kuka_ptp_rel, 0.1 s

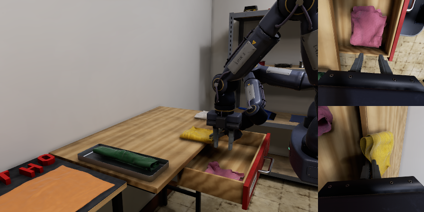R joints 4 80 43 115 -147 86 32, 493 24 812, 82 2 -57, 57 2 82, 5. L joints 6 21 2 120 -32 42 -68, 378 249 876, 0 0 -100, -100 -2 0, 40. Torso joints 489. Base. Camera 147 1035 1219, 52 -82 -24, -85 -53 -3

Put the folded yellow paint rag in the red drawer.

R: PTP_REL {A1 -0.09, A2 0.06, A3 0.07, A4 0.84, A5 0.43, A6 0.53, A7 0.49}
R: GRIP(5.4)
